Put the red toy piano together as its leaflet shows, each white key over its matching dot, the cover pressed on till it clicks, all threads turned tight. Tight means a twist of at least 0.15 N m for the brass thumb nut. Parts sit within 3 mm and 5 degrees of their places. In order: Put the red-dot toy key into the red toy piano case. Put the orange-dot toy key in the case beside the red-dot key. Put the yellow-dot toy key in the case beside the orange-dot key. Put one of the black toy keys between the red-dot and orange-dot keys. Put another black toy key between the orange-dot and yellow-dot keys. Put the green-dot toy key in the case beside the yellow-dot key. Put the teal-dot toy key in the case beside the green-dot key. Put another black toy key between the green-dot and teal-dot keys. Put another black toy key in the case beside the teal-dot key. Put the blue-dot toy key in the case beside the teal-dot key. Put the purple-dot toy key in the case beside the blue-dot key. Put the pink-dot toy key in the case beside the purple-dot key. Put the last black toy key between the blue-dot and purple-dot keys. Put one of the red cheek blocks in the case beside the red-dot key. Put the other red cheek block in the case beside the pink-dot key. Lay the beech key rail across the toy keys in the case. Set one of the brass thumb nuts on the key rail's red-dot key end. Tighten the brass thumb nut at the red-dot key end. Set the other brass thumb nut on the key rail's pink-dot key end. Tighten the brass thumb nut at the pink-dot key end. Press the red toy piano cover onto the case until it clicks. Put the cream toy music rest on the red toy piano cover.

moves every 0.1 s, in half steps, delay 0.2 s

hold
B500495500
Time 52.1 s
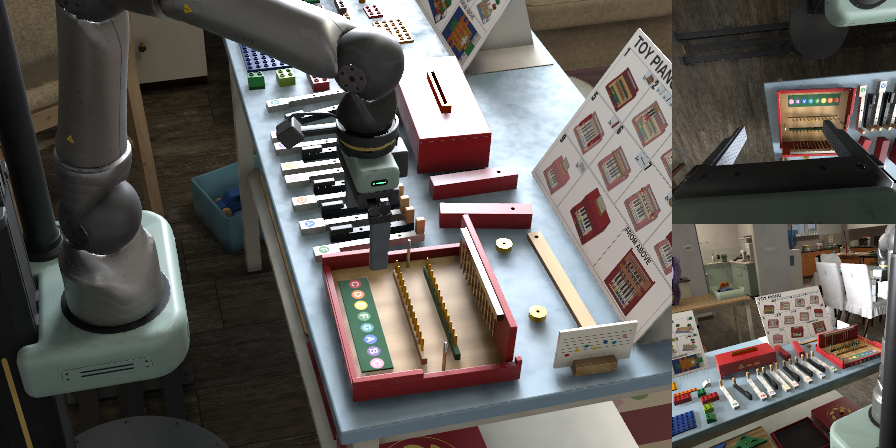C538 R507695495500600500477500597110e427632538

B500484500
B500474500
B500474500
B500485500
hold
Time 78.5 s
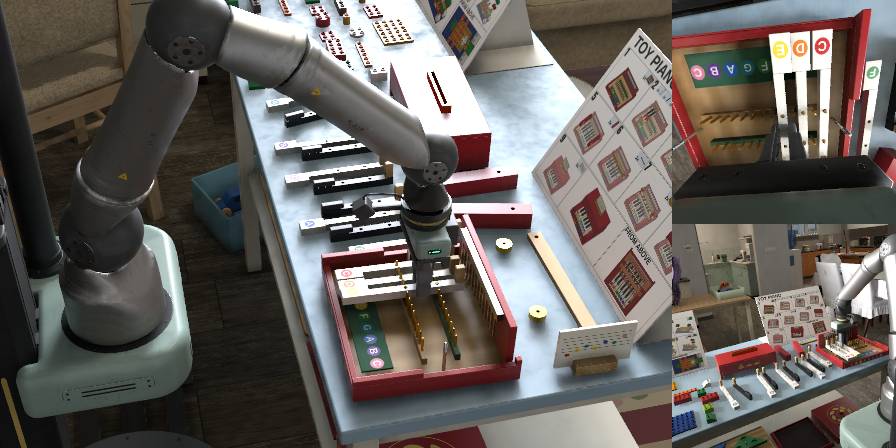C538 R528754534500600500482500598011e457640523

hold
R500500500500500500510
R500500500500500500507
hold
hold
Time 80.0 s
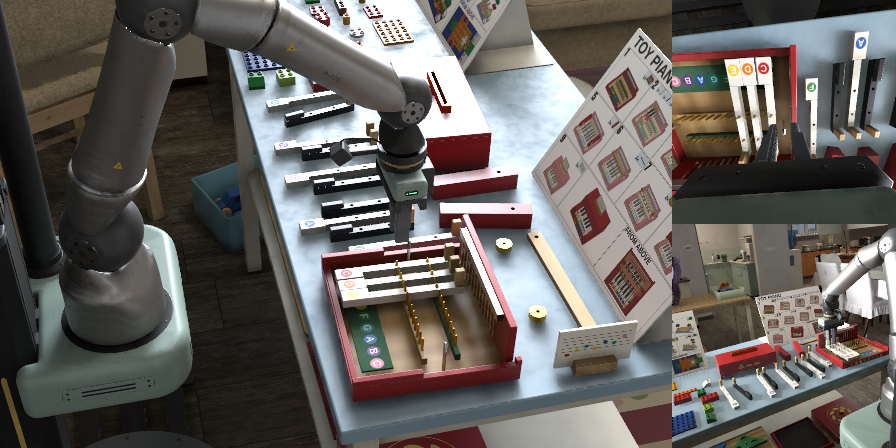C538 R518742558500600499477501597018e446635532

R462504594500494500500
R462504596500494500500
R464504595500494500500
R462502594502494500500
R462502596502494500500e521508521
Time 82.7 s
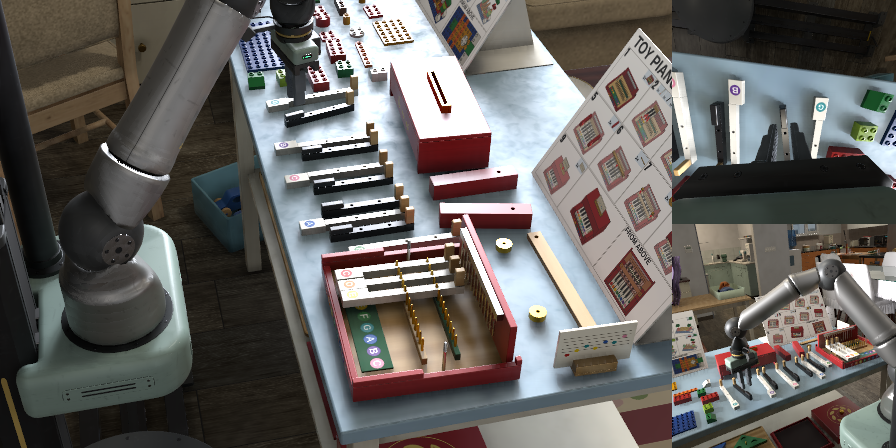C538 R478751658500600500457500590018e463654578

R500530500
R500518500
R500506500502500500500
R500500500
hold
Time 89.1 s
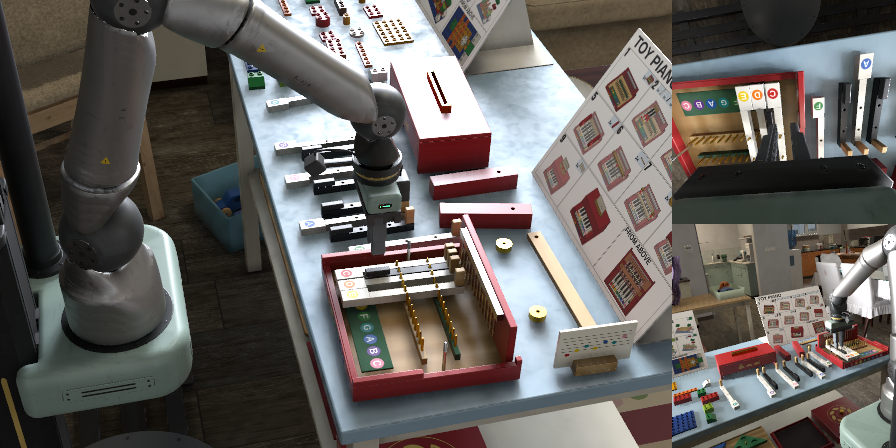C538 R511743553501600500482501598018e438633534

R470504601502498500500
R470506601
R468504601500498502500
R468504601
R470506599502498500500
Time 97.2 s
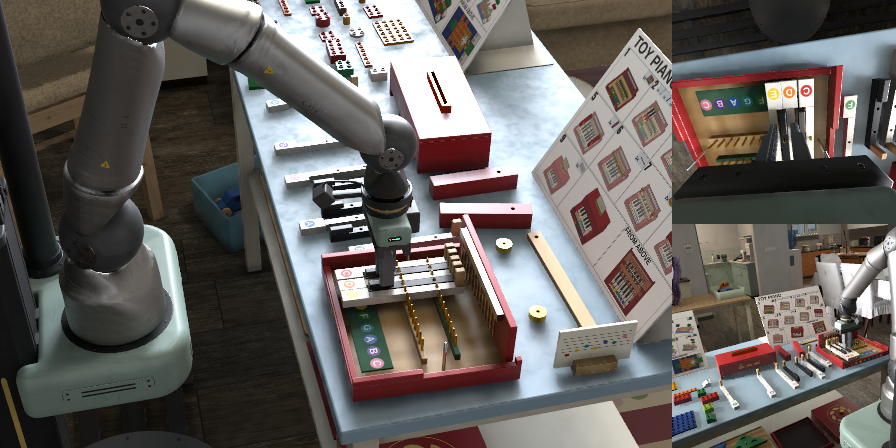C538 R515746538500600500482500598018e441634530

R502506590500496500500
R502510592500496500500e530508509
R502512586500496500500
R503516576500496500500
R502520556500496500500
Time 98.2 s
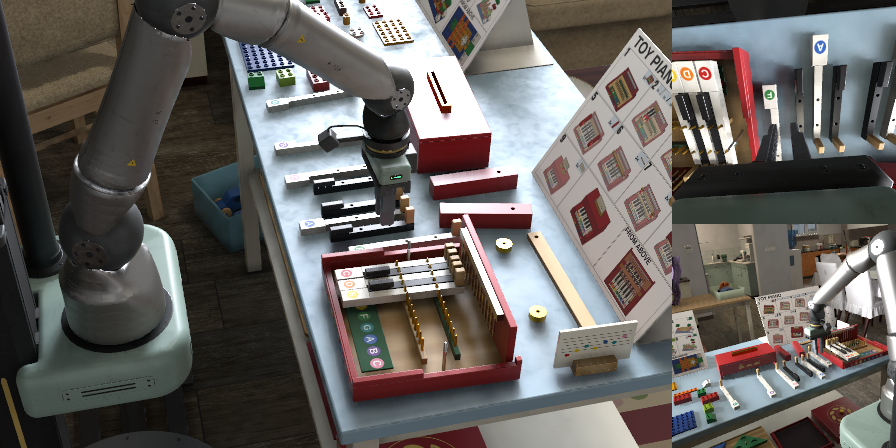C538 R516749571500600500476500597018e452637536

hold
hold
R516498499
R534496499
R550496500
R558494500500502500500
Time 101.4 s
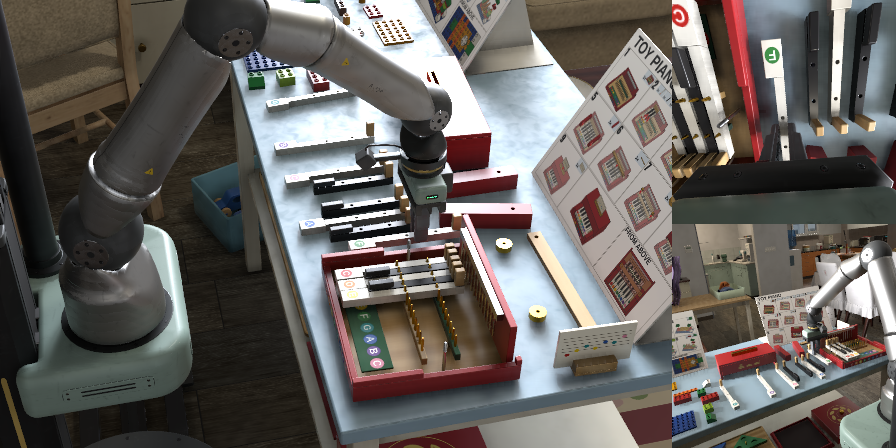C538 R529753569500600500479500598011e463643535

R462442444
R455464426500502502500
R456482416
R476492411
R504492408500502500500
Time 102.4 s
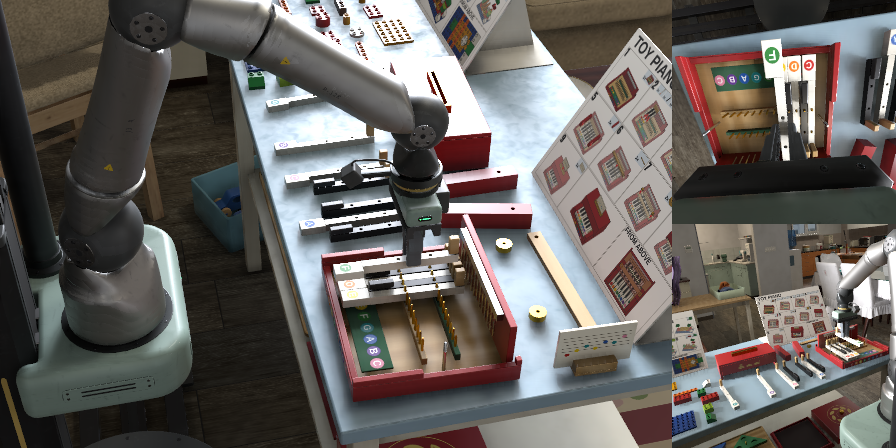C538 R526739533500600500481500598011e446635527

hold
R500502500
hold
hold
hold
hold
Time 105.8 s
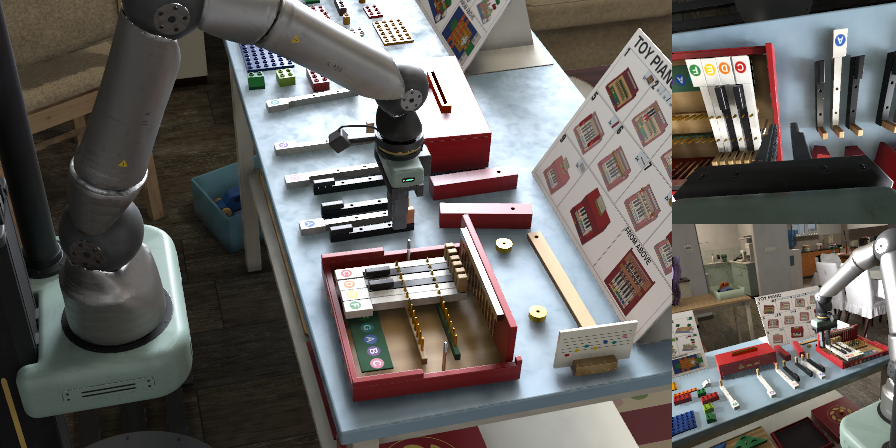C538 R519743564501600500479500598018e448636534

R476502601502498500500e521508523
R474502603502496500500
R474504601
R476504603500498500500
R476502601500496500500
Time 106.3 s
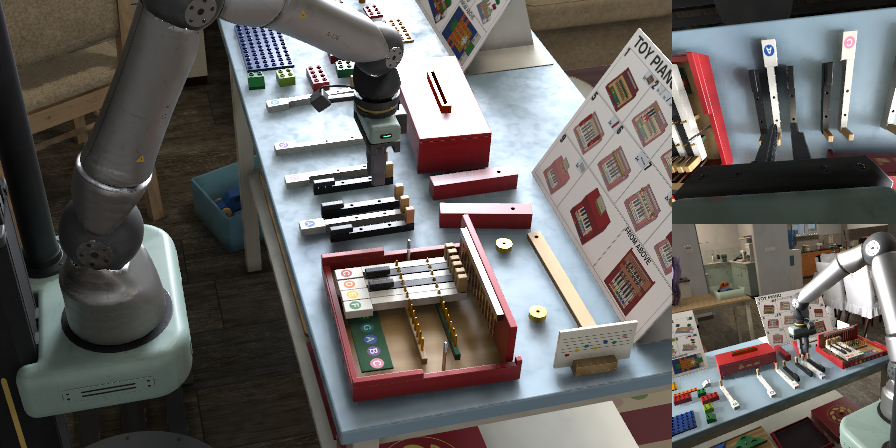C538 R511744595501600500476500597018e454639544

R474502603
R476502603502498500500
R476504601502496500500
R474502601
R474502603500498500500e524534557
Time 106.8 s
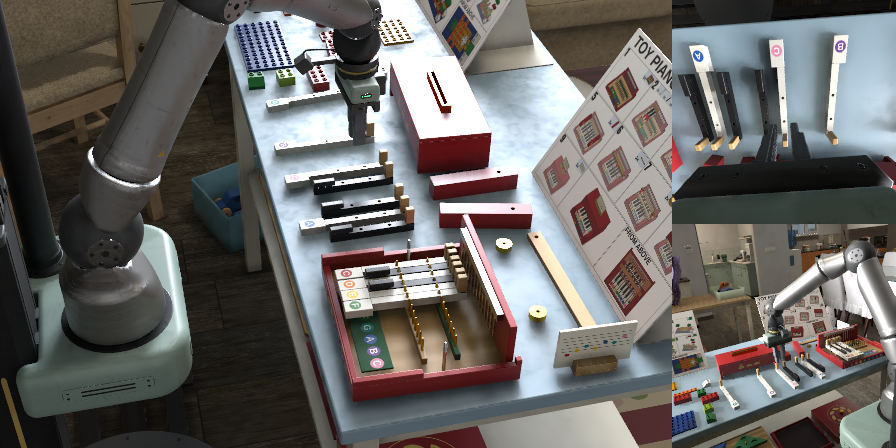C538 R504744624500600500474500596018e461645558

R476504601500496500500
R476504601
R474502603502498500500
R474504603502496500500
R476506599
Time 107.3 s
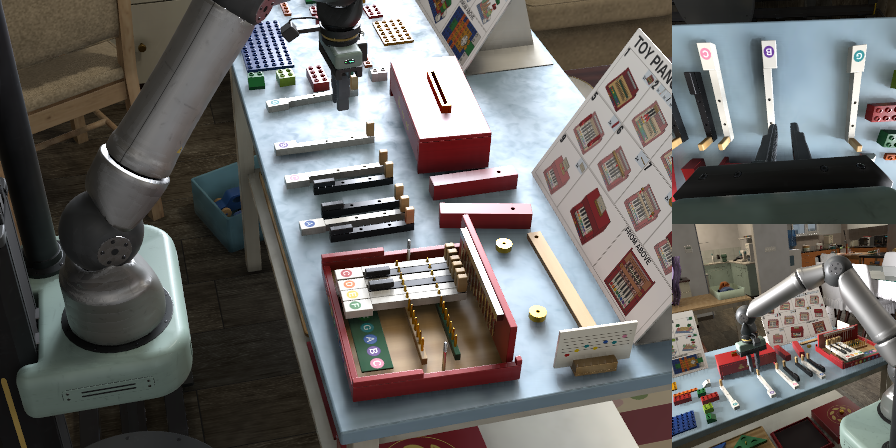C538 R497745653500600500471501596018e466655576

R476510593500498500500
R481516571500498500500
R490520542
R497514520
R498508508
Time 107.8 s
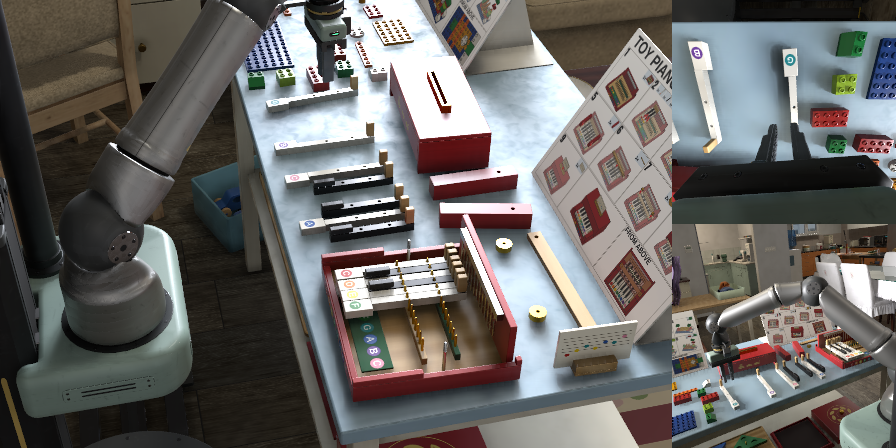C538 R491748675500600499469501595018e466667591

hold
hold
hold
hold
R502510502
R504524502
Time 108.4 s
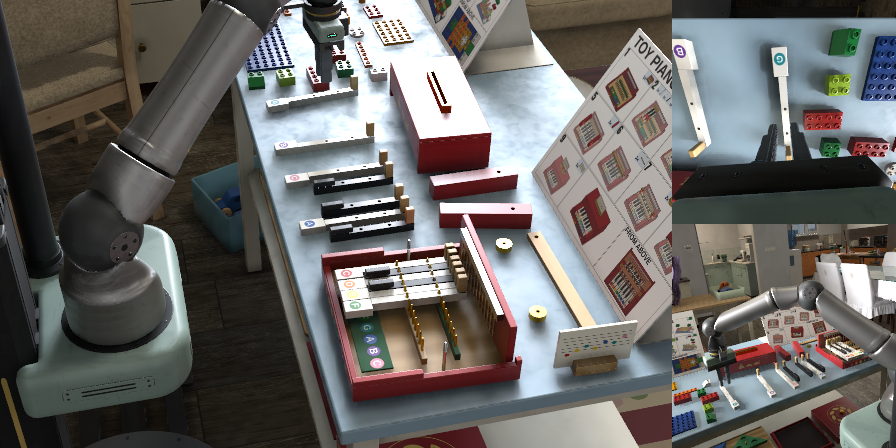C538 R491750678500600500469500595018e466669594

R504540504
R504546504502500500500e514520507
R502536504e514516503
R502520502
R500510500
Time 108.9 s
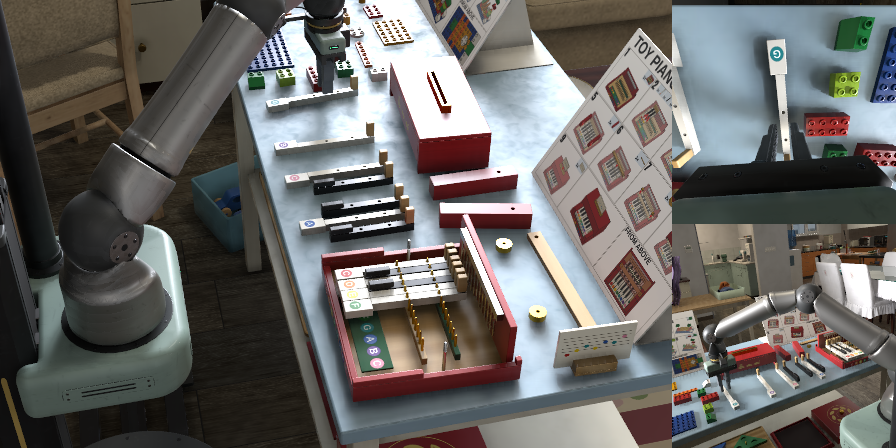C538 R492758679500600500469500595018e468673595

R500504498
R500500500
hold
R500500500500500500482
hold
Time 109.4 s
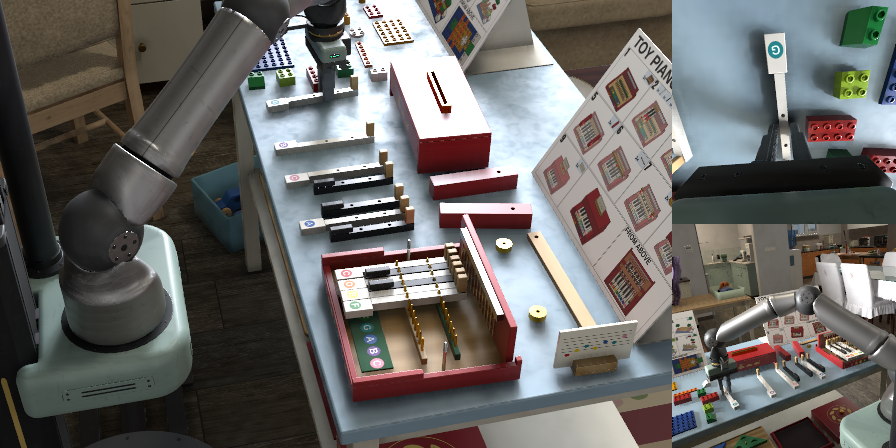C538 R492760679500600501469499595018e468673595

hold
hold
R500496500
R500480500
R500460494
R507448468
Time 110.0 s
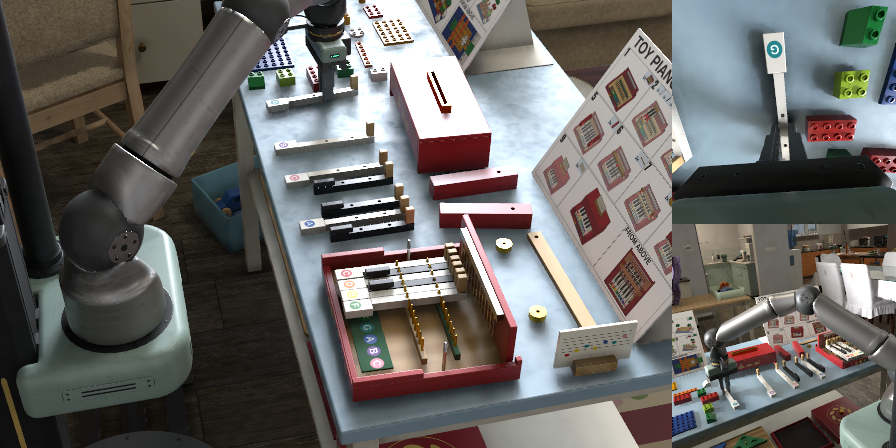C538 R492759679500600501469499595011e468673595

R517446439
R522462415498502500500
R522484405498504500500
R524494401
R524492399500502502500
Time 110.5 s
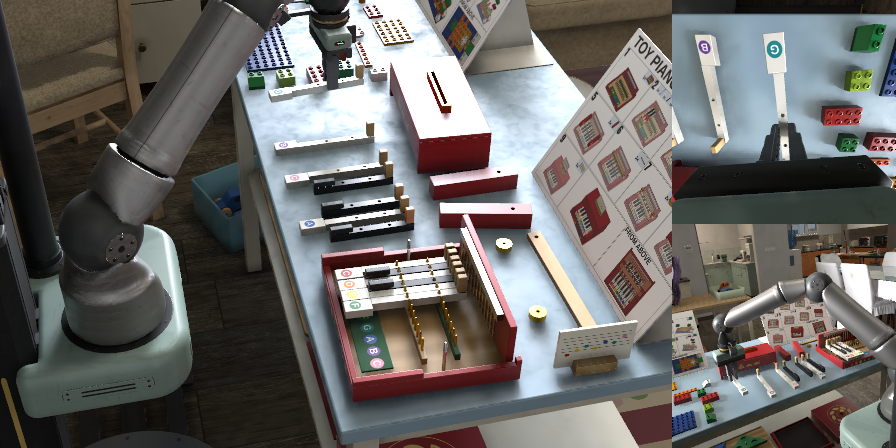C538 R495748667501600501469499595011e467662584

R524492399e495460428
R524492399498502500500e491464432
R526494399498504500500
R524492401
R526492401500502500500
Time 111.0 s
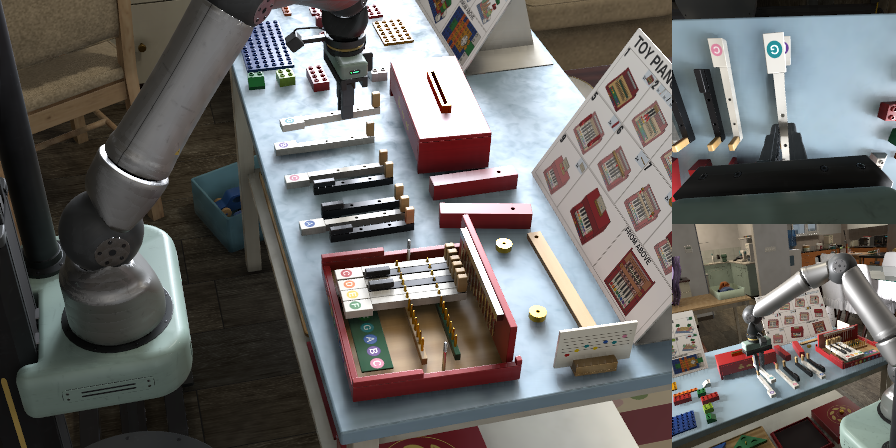C538 R502746638500600501471500596011e465649564

R524492399500504500500
R524494401
R524494401498502500500
R526492399498502500500
R524492399
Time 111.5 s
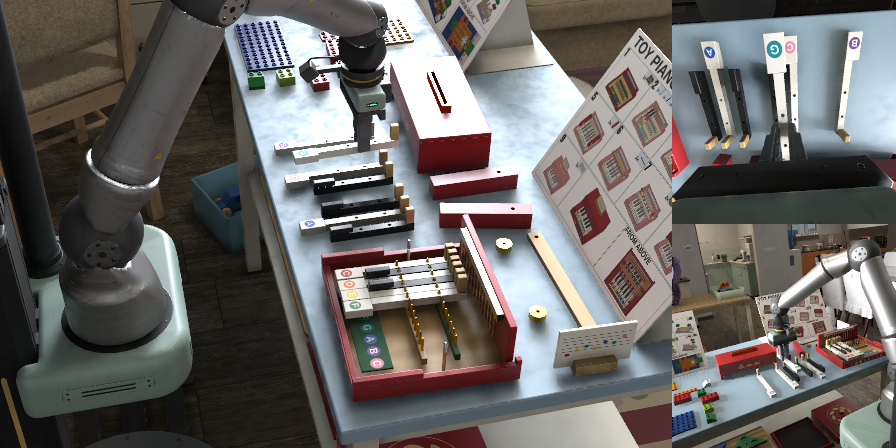C538 R509744608500600501474499597011e457640547

R524494399500504500500
R526494399
R526492399498502500500
R524492401498502502500
R524492401500504500500e491496468
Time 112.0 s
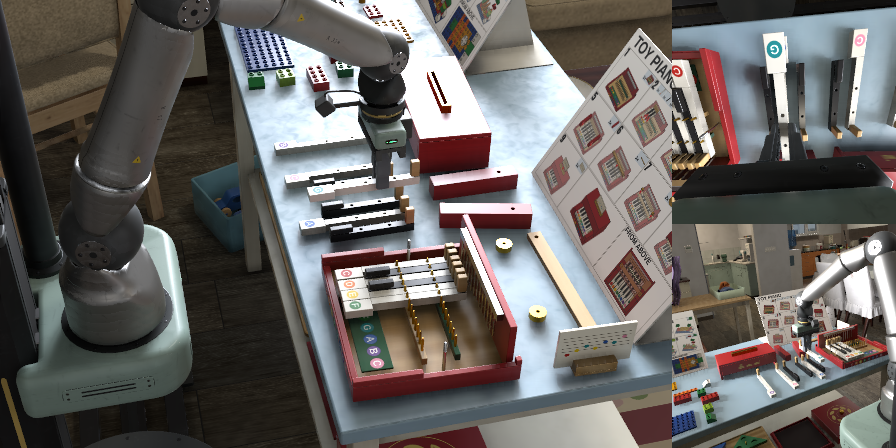C538 R516742580501600501477499597011e450637537

R526494399500504500500
R524494399
R524494401498502500500
R524492399
R524494401500502500500
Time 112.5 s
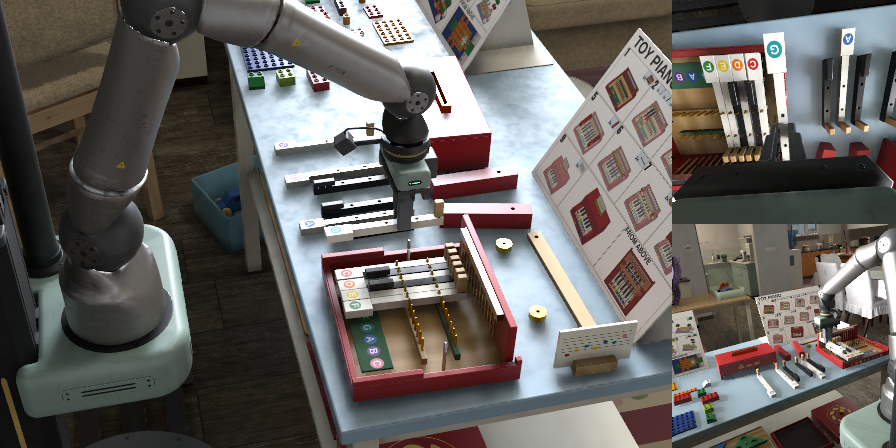C538 R523740552500600501479500598011e448636530

R524498405500504500500
R522504415
R514512443
R507516472
R505510488
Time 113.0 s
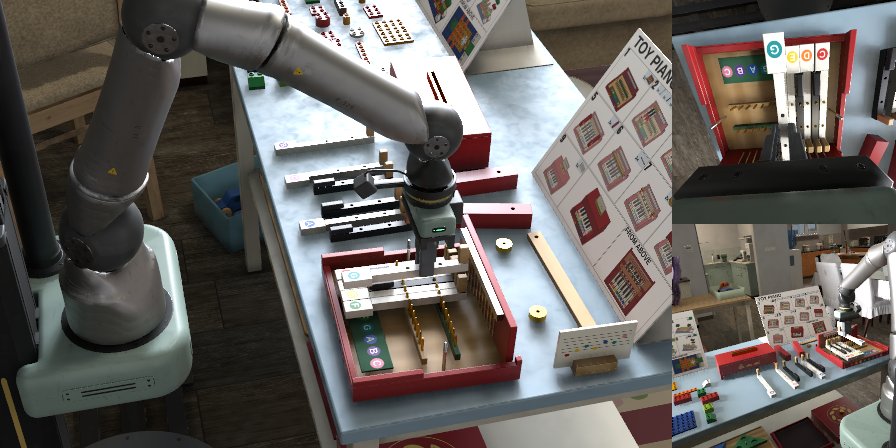C538 R529740526500600501481499598011e451638523

hold
hold
R500500502
hold
hold
hold
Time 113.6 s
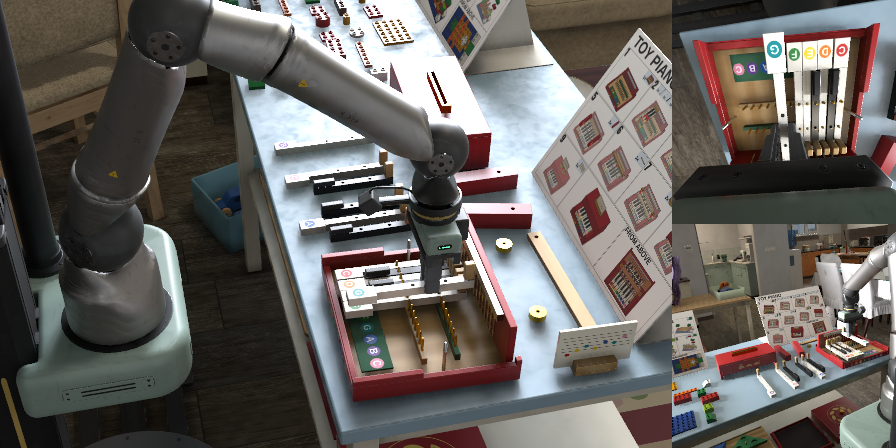C538 R530742524500600500481500598011e452638522

R500518500500502500500
R500534502
R500532502
R498524500
R500524498
R500526500
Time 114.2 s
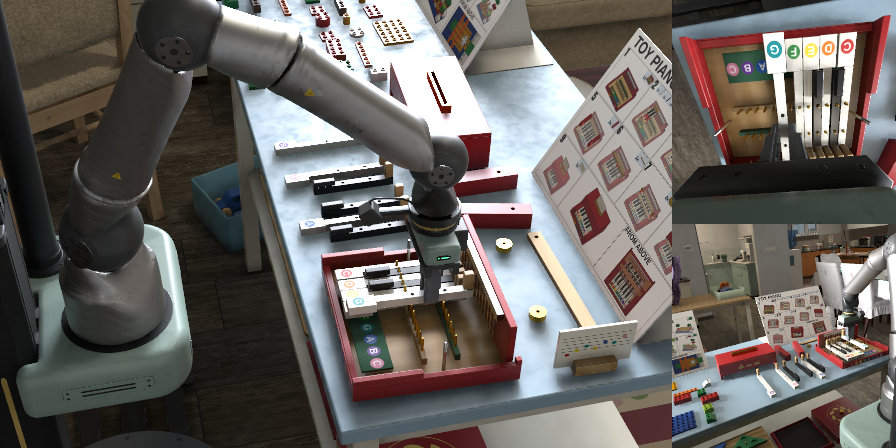C538 R530748524500600500482500598011e455640521

R500524500
R500518500
R500510500
hold
hold
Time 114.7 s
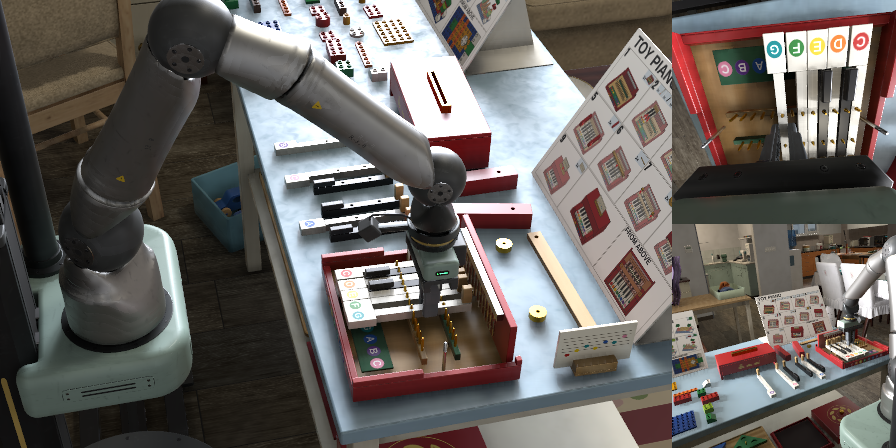C538 R530754524500600500482500598011e458641520

R500500500500500500510
R500500500500500500507
hold
hold
R500490500
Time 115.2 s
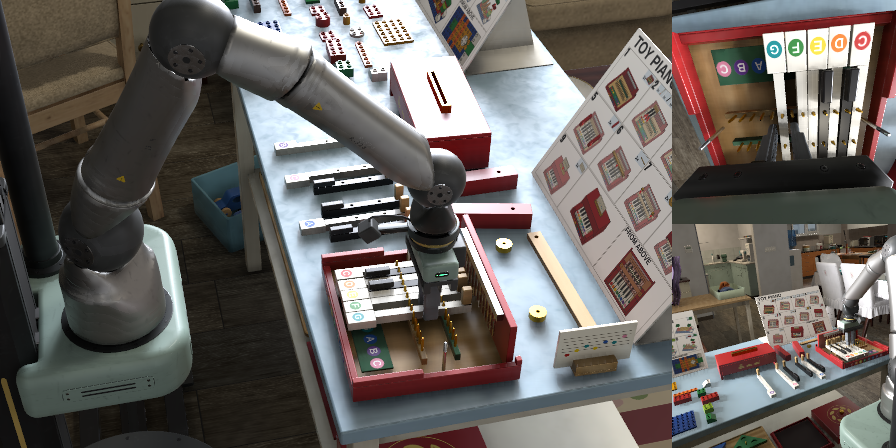C538 R530754524500600500482500598018e458641520

R500470500
R491458518
R478458549
R465470575
R458488586
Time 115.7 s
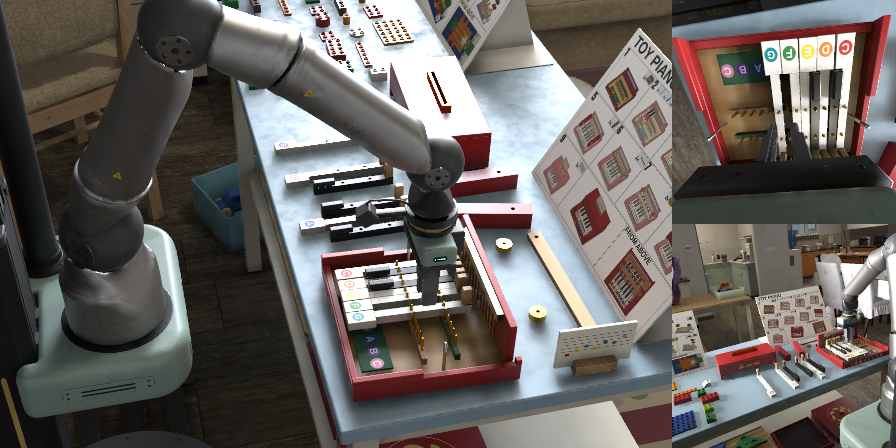C538 R528746529500600500482500598018e452638524

R458500592500498500500
R458502594
R456500594500498500500
R456502592
R458502594e491498518
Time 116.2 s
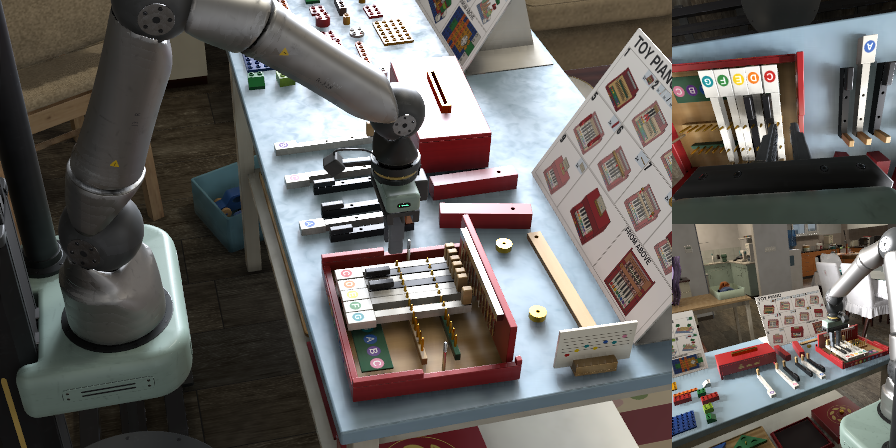C538 R516745554501600500481501598018e444635533

R458502594502498502500
R456502592
R456502594500498500500
R458502594500498500500
R458502594
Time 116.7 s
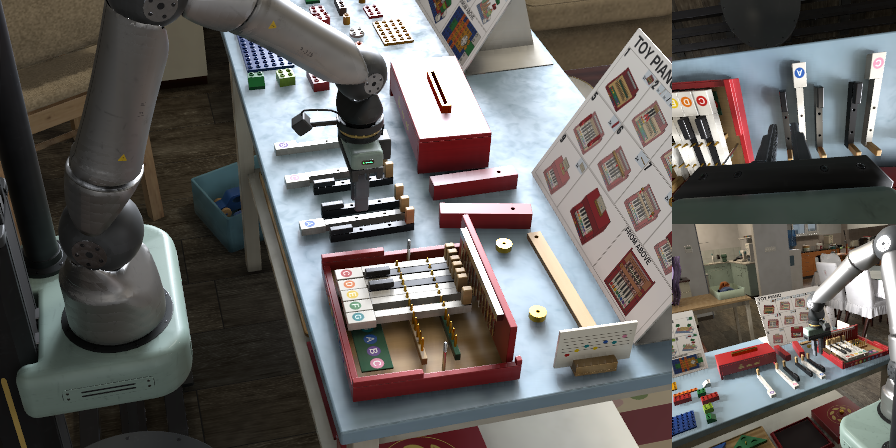C538 R504745581500600499480501598018e443634539

R458504590502498500500
R460508584
R469514565500498500500
R482520537
R493518516
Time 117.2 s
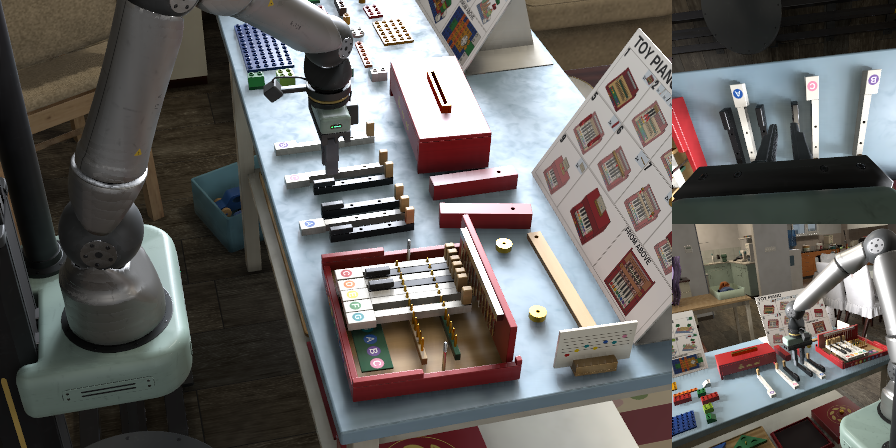C538 R493747604500600499478501598018e447636546

R498508504
hold
R500500500
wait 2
R504518500502498500500
R506538500
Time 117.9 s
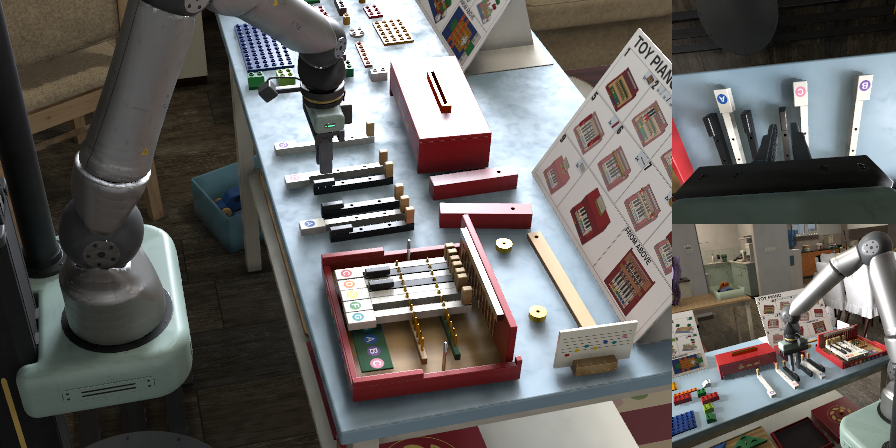C538 R492750606500600500478500597018e449637547

R504540500
R502530500500498500500
R502518500
hold
hold
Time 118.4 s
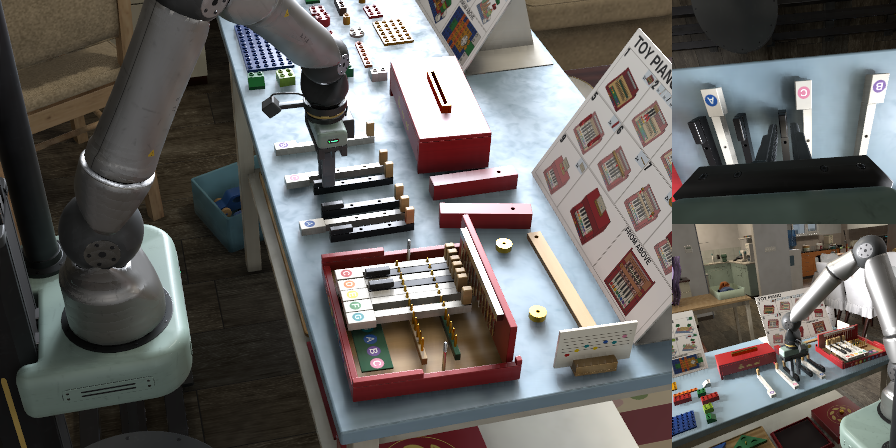C538 R493758606500600501476499597018e455640549

hold
R500500500500500500482
hold
hold
hold
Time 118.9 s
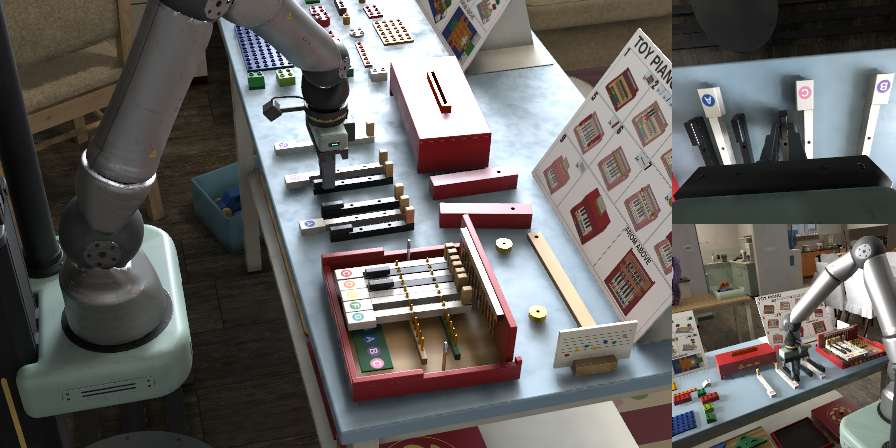C538 R493758606500600501476499597010e455640549

R500490500
R500472498
R503450486
R509432468
R516438443500502500500
R523462421
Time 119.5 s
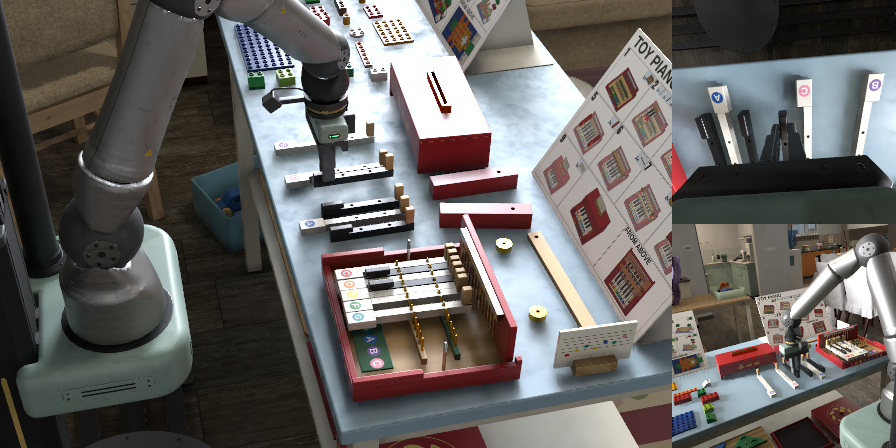C538 R494750604500600501476499597010e447636546

R528482409
R528490403498502500500
R528490403
R528490405500502500500
R528490403
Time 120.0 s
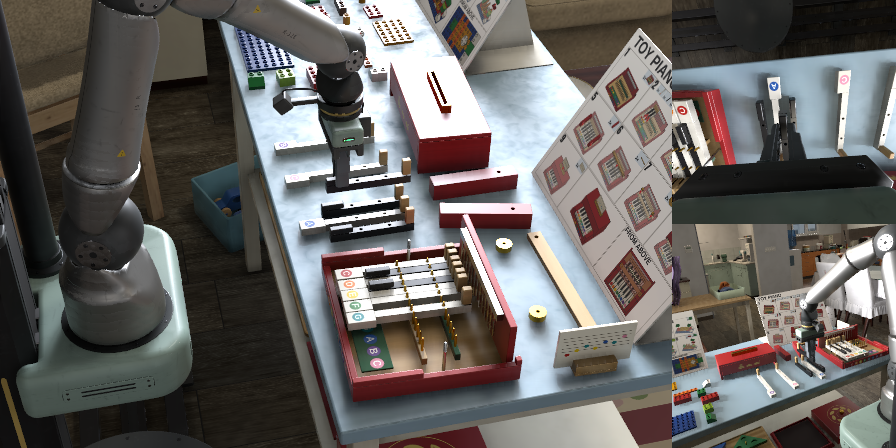C538 R501742580500600501478500597010e436632539

R528490403498502500500
R528490405
R530490405498502500500
R528490403
R528490403500502500500
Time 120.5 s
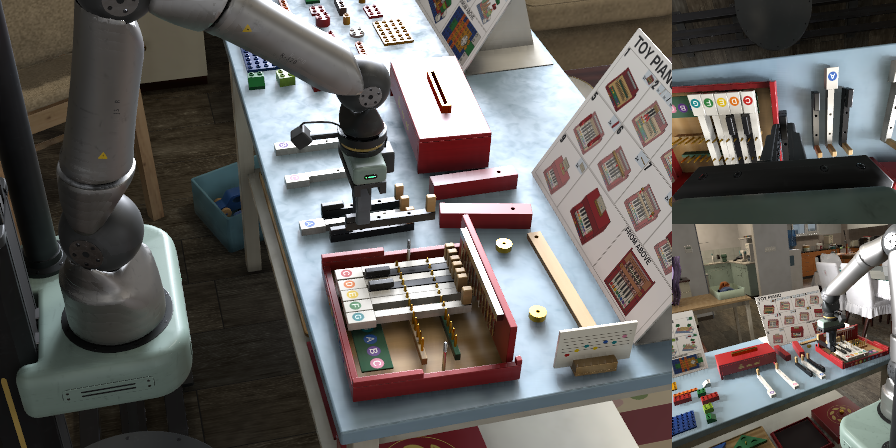C538 R508739554500600501479500598010e434632535

R528492407
R526498415498502500500e517506471
R519506433
R510516460
R505514484
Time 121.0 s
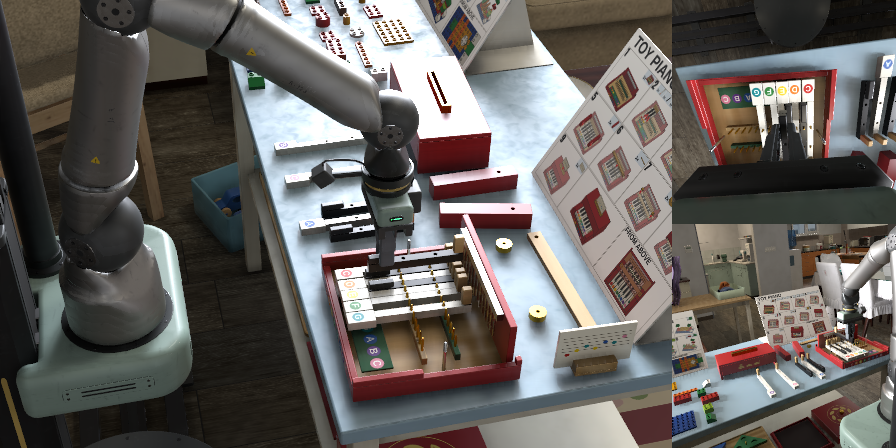C538 R516737528500600500481500598010e438633528

R502506496
hold
hold
R500500500
hold
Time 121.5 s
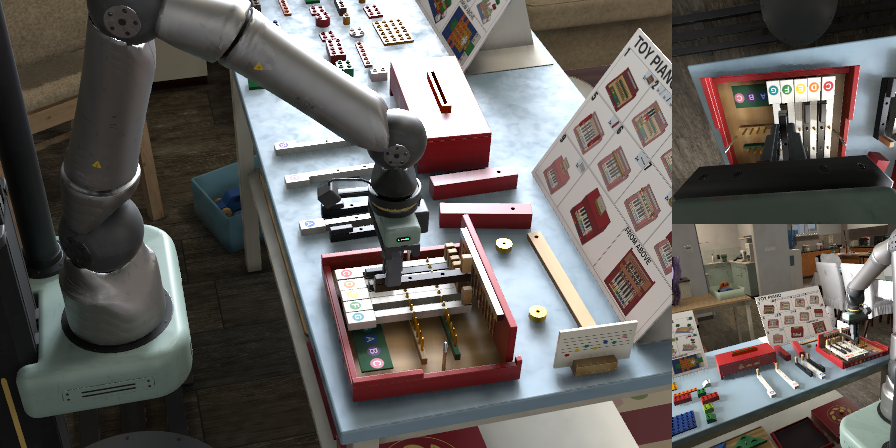C538 R517739525500600500481500598010e440634527

R500500500500502500500
hold
hold
R500514500
R500528500
R500532500502502498500
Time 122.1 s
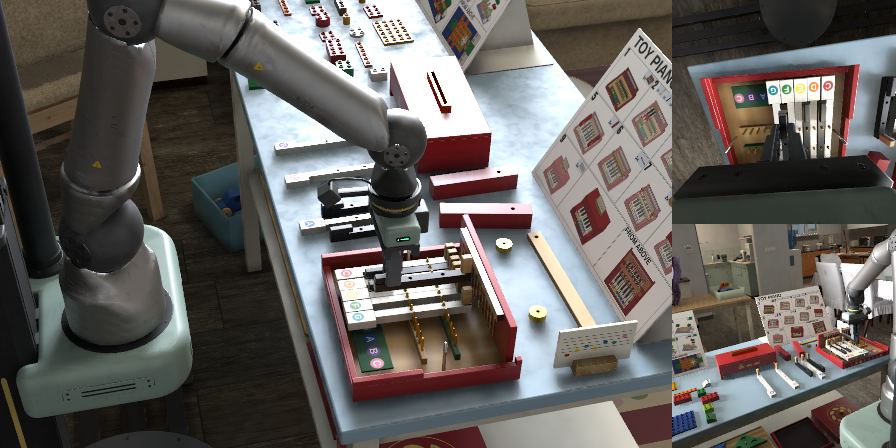C538 R517741525500600500482500598010e440634527

R500530500
R500530500
R500528500
R500522500
R500518500
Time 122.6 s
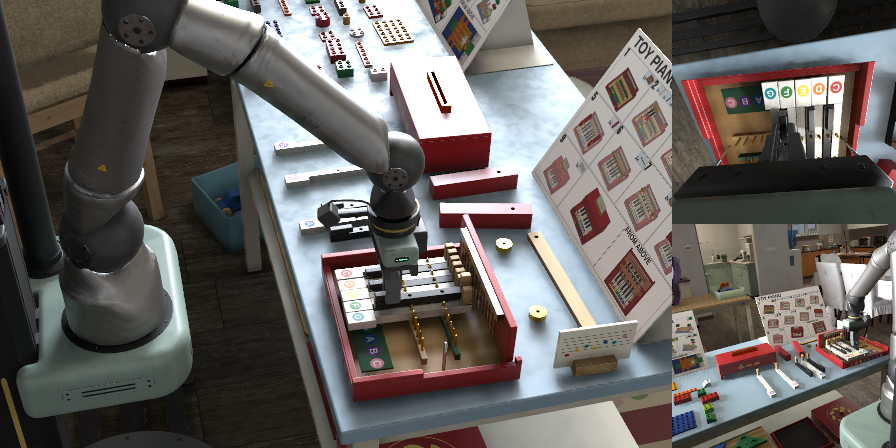C538 R517749525501600501483499598010e445635525

R500510500
hold
hold
R500500500500500500510
R500500500500500500508
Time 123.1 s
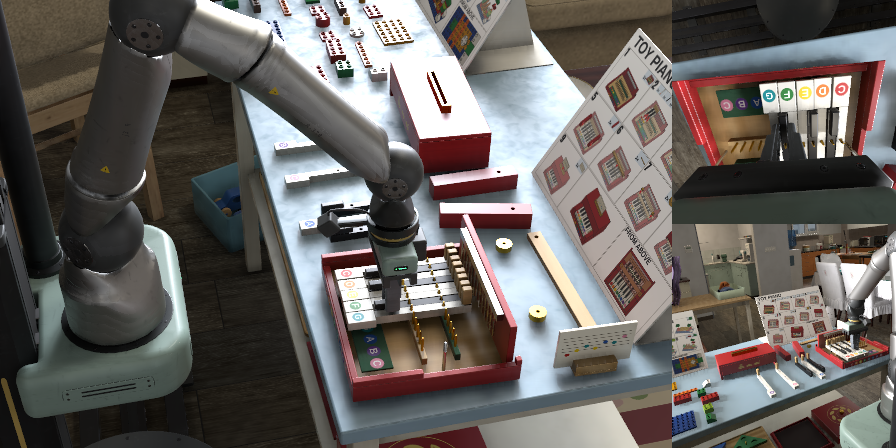C538 R517752525501600501483500598010e446636524

hold
hold
R500490502
R500470502
R495458520
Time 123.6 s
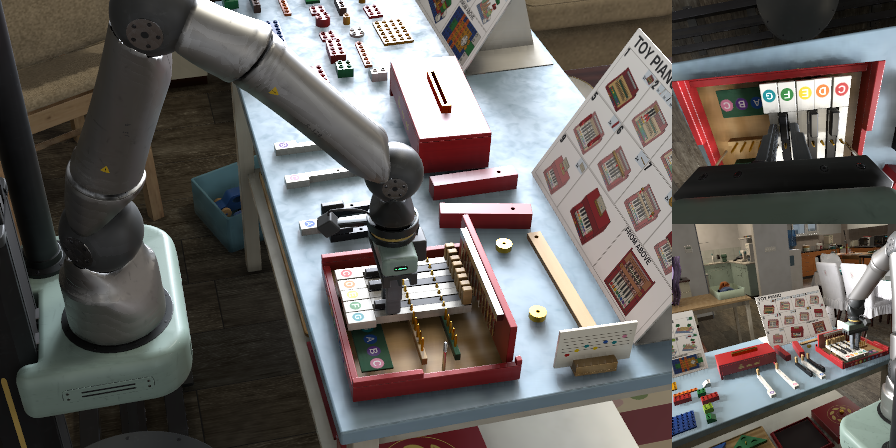C538 R517751525501600501483499598018e446636525

R484460551500498502500
R475474581
R470492595500496500500
R470504599
R470506599500498500500
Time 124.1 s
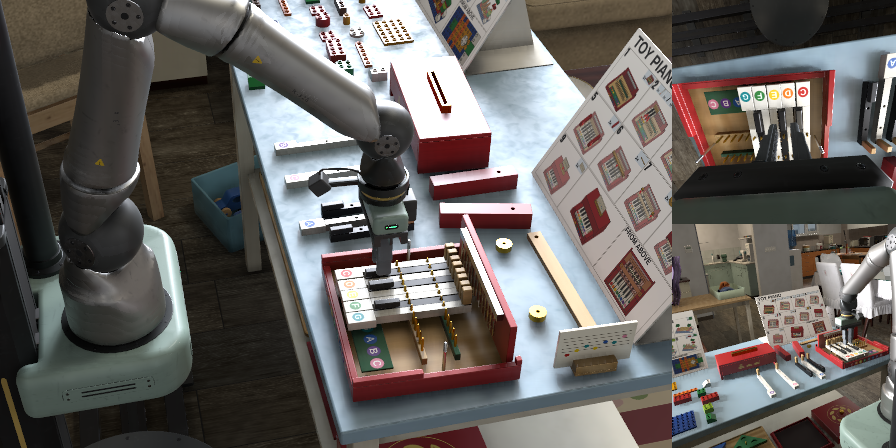C538 R512743541501600500481500598018e438633531

R470506599500498500500
R468506599500496500500
R470506601
R470506601500498502500
R472508597500496502500
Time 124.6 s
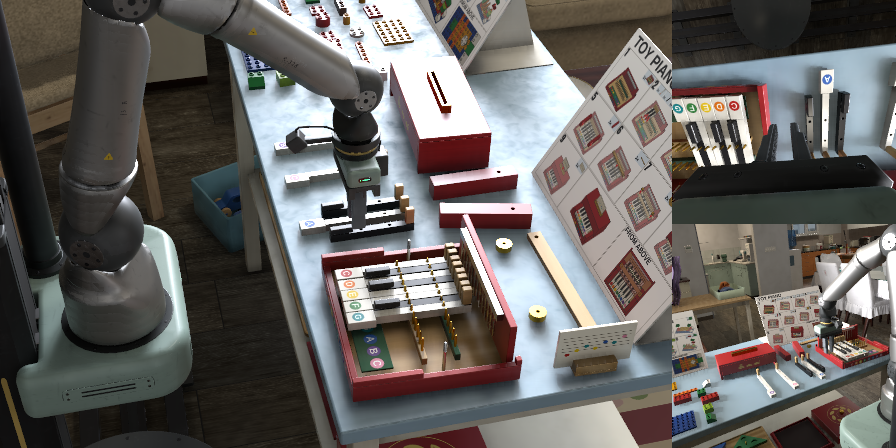C538 R503745569501600500478501598018e437633537

R472510591502496500500
R477516569
R488522540
R497518516
R498508504
